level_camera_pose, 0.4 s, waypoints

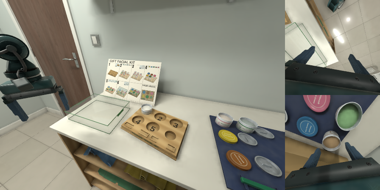R 766 320 246, 20 98 8, -34 -1 94, 80. L -346 229 283, 0 100 0, -87 0 -49, 110. Base. Camera 403, 0 49 87, 100 0 0
R692580312520598508466499594080 L414557321500600500413500451110 B500500500

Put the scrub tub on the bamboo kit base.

R692588311520598508466499594080
